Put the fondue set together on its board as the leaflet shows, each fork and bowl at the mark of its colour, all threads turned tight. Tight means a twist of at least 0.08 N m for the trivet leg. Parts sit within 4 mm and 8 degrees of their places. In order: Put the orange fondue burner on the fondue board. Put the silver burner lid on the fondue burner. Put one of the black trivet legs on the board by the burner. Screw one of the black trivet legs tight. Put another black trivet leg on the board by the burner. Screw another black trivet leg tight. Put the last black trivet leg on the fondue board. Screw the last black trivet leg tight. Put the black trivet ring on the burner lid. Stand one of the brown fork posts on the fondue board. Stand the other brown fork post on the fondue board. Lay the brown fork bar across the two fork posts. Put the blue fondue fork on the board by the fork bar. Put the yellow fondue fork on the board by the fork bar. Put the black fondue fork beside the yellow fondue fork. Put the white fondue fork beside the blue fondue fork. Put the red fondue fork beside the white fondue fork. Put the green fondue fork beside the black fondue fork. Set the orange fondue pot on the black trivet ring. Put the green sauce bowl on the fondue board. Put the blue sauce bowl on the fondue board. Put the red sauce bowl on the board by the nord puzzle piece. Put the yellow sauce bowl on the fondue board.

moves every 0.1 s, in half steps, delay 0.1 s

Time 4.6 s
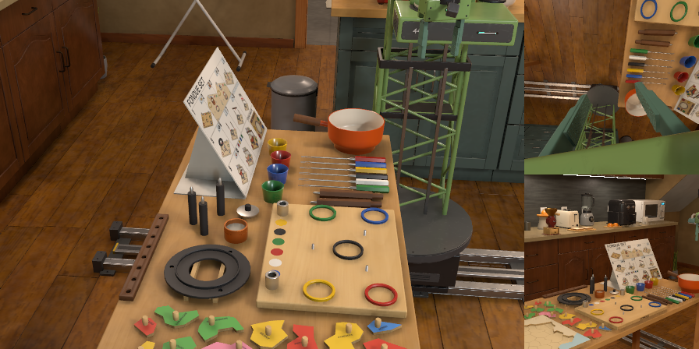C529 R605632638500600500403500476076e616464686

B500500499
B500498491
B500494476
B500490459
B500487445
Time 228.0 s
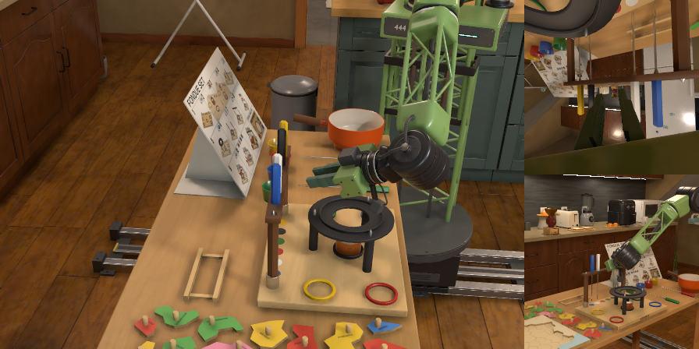C529 R524666546422542546460523411022e594575611

R552540567544462483500
R550538573548460481500
R549540575551456480500
R547538578554454480500
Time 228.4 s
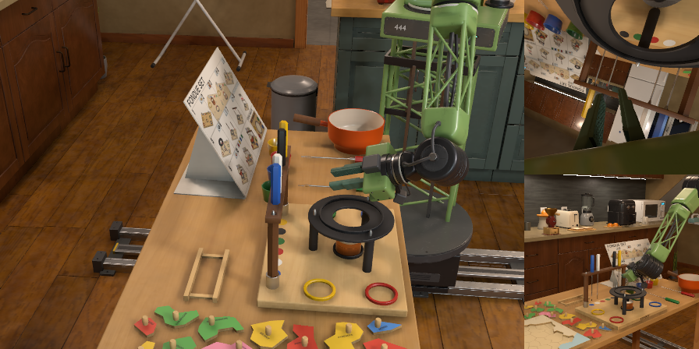C529 R535675561415538535491556418022e602563612

R545536581555454478500
R545536581556454479500
R542536582556454479500
R540536583555454478500
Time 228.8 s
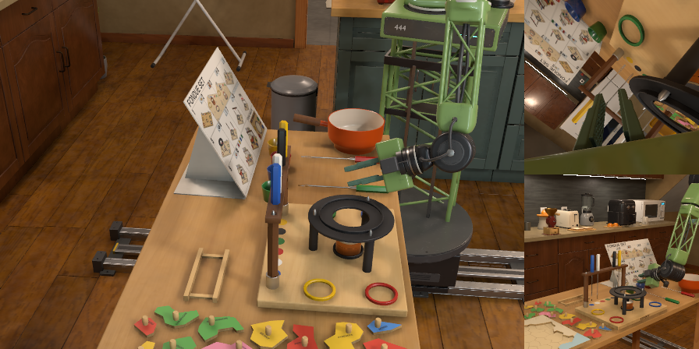C529 R545683578410540519526583451022e609553614

R538532584555452478500
R540532585555452481500
R540534585555454481500
R538534589556454479500
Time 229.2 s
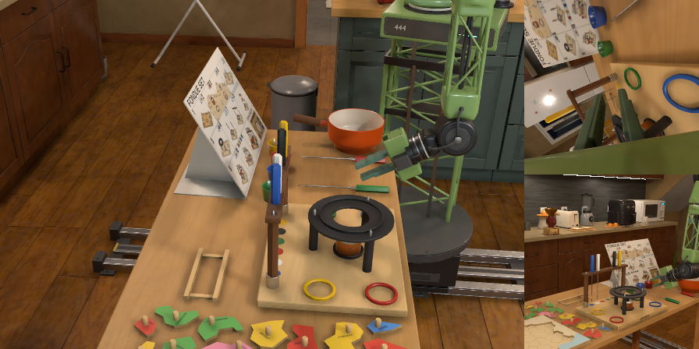C529 R554691597413548505548587502022e612547616

R537532593555454478500
R540532597555454478500
R540532600556452479500
R540532604556452479500
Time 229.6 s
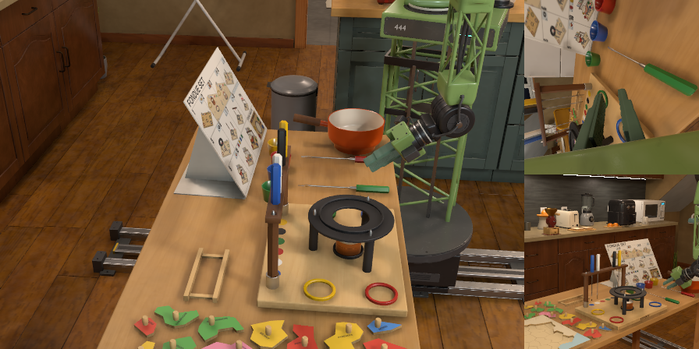C529 R563698617421561497550567554022e613544618

R540534611555454481500
R543536618554454480500
R543534618551458480500
R538532615544464483500
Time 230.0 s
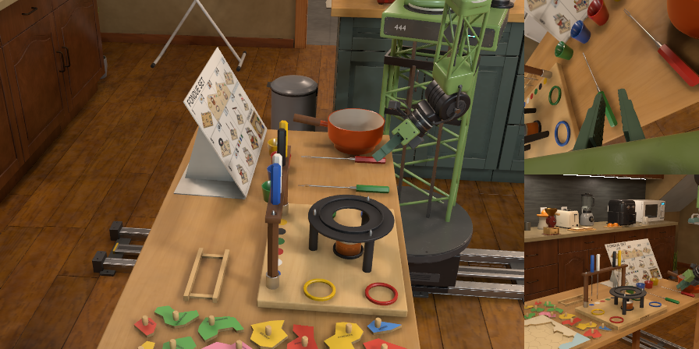C529 R572705641432573498530530591022e613547616

R533528597534472488500
R523526575524482492500
R512522548513490494500
R495520523
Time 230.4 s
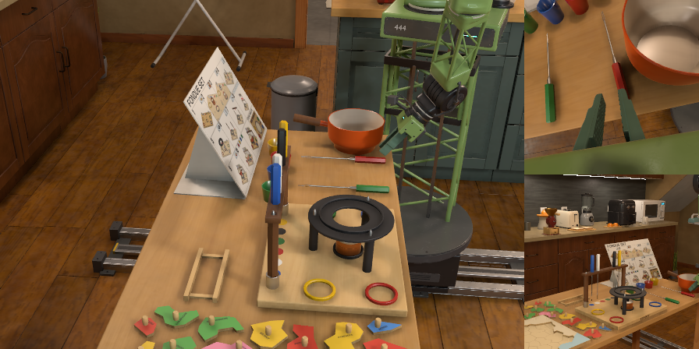C529 R580711663439579504510503599022e613556613

R490516505
hold
hold
hold
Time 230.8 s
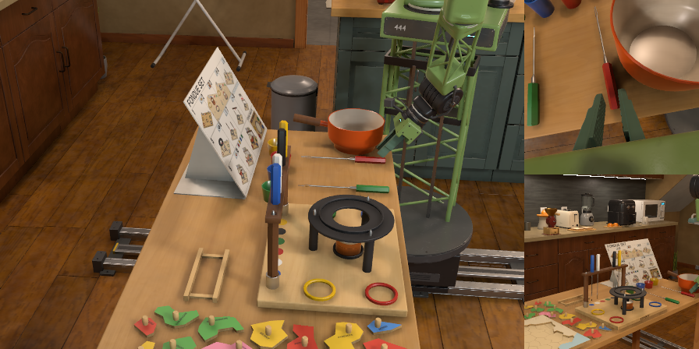C529 R579715666440580505508501600022e611561612

hold
hold
R494508501
R488516500
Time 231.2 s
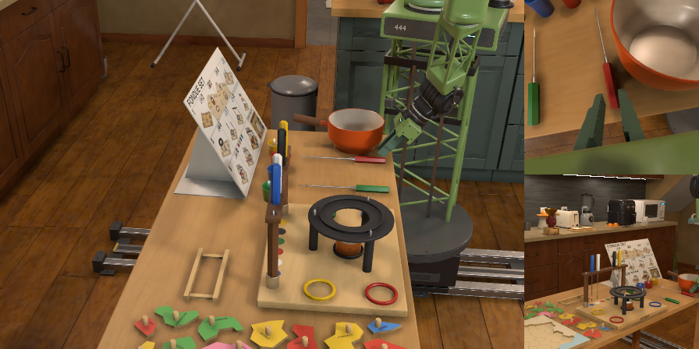C529 R579715666440580505508501600022e611561612

R483522501
R483522501
R484520502
R490514501
